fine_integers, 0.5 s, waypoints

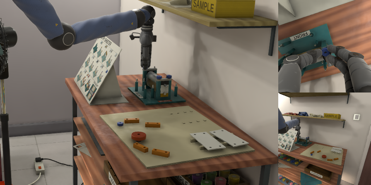R 944 -431 903, 4 2 -100, 88 48 5, 12, tips 0 -18 176, 15 16 178, -15 16 178. Base. Camera -1007 -1558 1464, 82 49 -30, 52 -85 4
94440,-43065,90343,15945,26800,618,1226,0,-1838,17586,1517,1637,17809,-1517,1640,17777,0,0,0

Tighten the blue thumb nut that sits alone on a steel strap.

94525,-42752,90337,26500,16033,383,47,0,-1412,17458,1517,1284,17608,-1517,1337,17675,5,2,4
